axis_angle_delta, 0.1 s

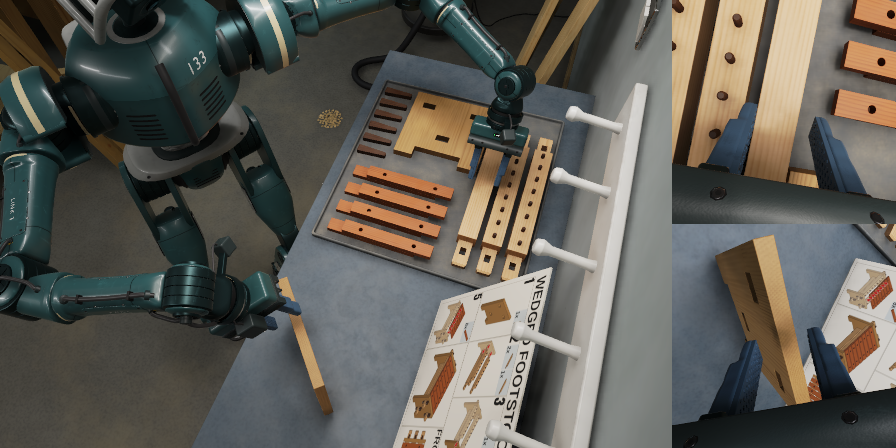R 540 -14 1050, 7 46 -89, 15 87 46, 39. L 420 514 898, 26 -36 -90, -79 -61 2, 45. Base. Camera 888 -50 1863, -47 20 -86, 50 87 -7

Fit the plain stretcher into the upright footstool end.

right position: 0.0 0.0 0.0; rotation: 0.94 -0.21 0.27 0.3
left position: 0.1 -0.1 0.0
base: 0.0 0.0 0.0
